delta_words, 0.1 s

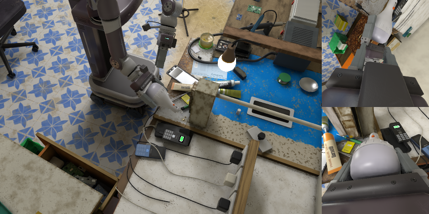R -3 950 647, 71 51 -48, -48 -14 -87, 89. L -1 854 749, -22 72 -66, 12 -65 -75, 44. Camera 1771, 1 85 53, 100 -1 0

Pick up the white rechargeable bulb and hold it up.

R left 24 up 5 away 12 tipnear 5 ccw 5 tipleft 5 close 6 L right 11 down 11 near 7 tipnear 1
